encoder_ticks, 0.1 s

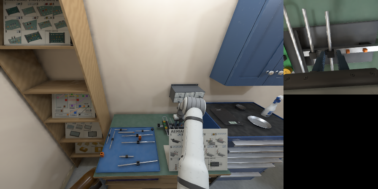R joints 20 58 75 0 47 -21, 676 -227 870, 1 0 -100, 0 -100 0, 28. Torso joints 564. Base. Camera 14 148 1620, 86 -2 -51, -2 -100 0
2279,2704,2902,2053,2583,1814,28,564,0,0,2048

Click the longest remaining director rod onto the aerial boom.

2278,2700,2903,2053,2587,1814,28,564,0,0,2048
